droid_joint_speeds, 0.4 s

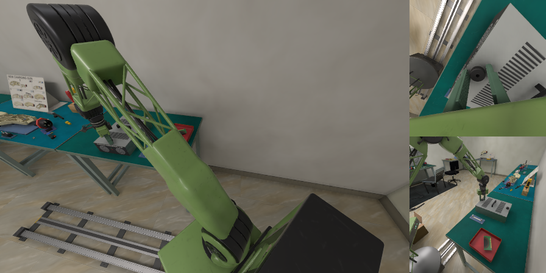R joints -15 40 98 0 41 106, 852 212 89, 1 0 -100, 100 -2 1, 34. Torso joints 566. Camera 5 142 693, 57 -47 -67, -63 -78 0

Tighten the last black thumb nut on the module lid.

[0.00, -0.01, -0.01, 0.00, 0.02, 0.00, 0.61, 0.000]
